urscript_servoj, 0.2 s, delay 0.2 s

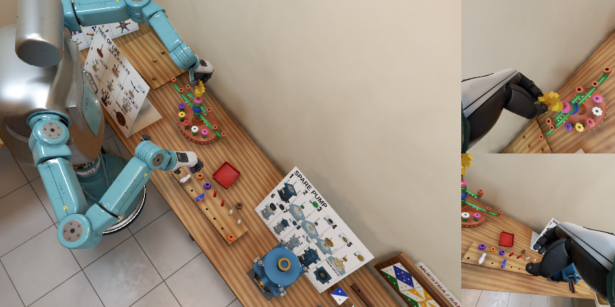R joints 66 78 -48 125 71 -75 38, 441 -329 368, 0 0 -100, 99 13 0, 34, tips 15 22 124, 21 71 125, 4 71 126. L joints 99 9 -91 78 65 -99 89, 542 53 336, -17 7 -98, -90 -42 13, 7, tips 16 -35 124, 21 -58 125, 5 -56 125. Torso joints 373. Base. Camera 387 -848 1532, 16 43 -89, 98 -18 10
servoj([1.1580, 1.3607, -0.8400, 2.1883, 1.2425, -1.3139, 0.6655]) # right
rq_move(165) # right
set_thumb([0.015, 0.022, 0.124]) # right
set_index([0.021, 0.071, 0.125]) # right
set_middle([0.004, 0.071, 0.126]) # right
servoj([1.7291, 0.1571, -1.5814, 1.3646, 1.1317, -1.7302, 1.5457]) # left
rq_move(236) # left
set_thumb([0.016, -0.035, 0.124]) # left
set_index([0.021, -0.058, 0.125]) # left
set_middle([0.005, -0.056, 0.125]) # left
set_torso([0.373])
set_base([0.000, 0.000, 0.0000])

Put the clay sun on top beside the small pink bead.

rq_move(164) # right
set_index([0.021, 0.070, 0.125]) # right
servoj([1.7204, 0.1669, -1.5797, 1.3774, 1.1284, -1.7271, 1.5608]) # left
rq_move(255) # left
set_thumb([0.015, -0.047, 0.120]) # left
set_index([0.020, -0.050, 0.122]) # left
set_middle([0.005, -0.049, 0.121]) # left
set_base([0.000, 0.000, 0.0002])
